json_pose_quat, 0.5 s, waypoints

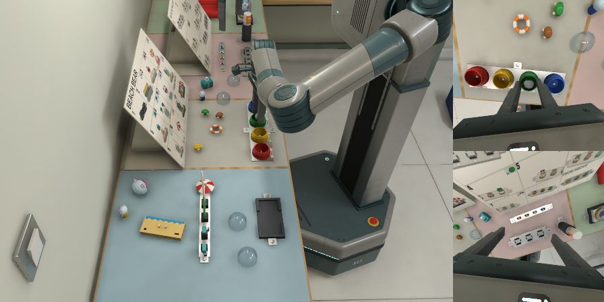R 352 -439 186, 0 1 -100, -75 -66 -1, 128. L 404 -32 45, 0 0 -100, -9 -100 0, 42. Base. Camera 928 1011 1061, -25 -65 -72, -93 36 1
{"right": {"position": [0.352, -0.439, 0.186], "rotation": [0.003, -0.912, 0.410, 0.000], "gripper": 0.128}, "left": {"position": [0.404, -0.032, 0.045], "rotation": [0.002, 0.999, -0.047, 0.000], "gripper": 0.042}, "base": [0.000, 0.000, 0.000]}

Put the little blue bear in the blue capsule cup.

{"right": {"position": [0.417, -0.369, 0.159], "rotation": [0.003, -0.921, 0.391, 0.002], "gripper": 0.052}, "left": {"position": [0.428, 0.034, 0.105], "rotation": [0.001, 0.999, 0.039, 0.001]}}
